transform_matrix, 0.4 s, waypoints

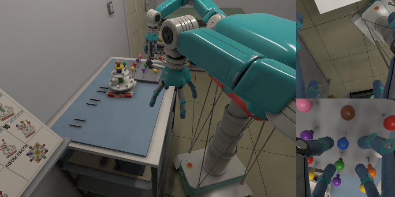R 350 -515 1008, 13 -3 -99, -44 90 -9, 45, tips 0 -29 123, 30 0 123, 0 29 123, -29 0 123. L 429 128 1125, 0 0 -100, 0 -100 0, 126, tips 0 73 123, 73 0 123, 0 -73 123, -73 0 123. Base. Camera 593 505 1473, -16 -75 -64, -97 24 -4
right matrix: -0.890 -0.437 0.131 0.350 -0.444 0.895 -0.034 -0.515 -0.102 -0.089 -0.991 1.008; gripper: 0.045; thumb: 0.000 -0.029 0.123; index: 0.030 0.000 0.123; middle: 0.000 0.029 0.123; ring: -0.029 0.000 0.123
left matrix: 1.000 0.001 -0.001 0.429 0.001 -1.000 0.000 0.128 -0.001 0.000 -1.000 1.125; gripper: 0.126; thumb: 0.000 0.073 0.123; index: 0.073 0.000 0.123; middle: 0.000 -0.073 0.123; ring: -0.073 0.000 0.123
base: 0.000 0.000 0.000

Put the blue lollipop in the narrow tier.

right matrix: -0.822 -0.548 0.154 0.364 -0.559 0.829 -0.029 -0.506 -0.112 -0.110 -0.988 0.957; gripper: 0.046; index: 0.029 0.000 0.123
base: 0.000 0.000 0.001
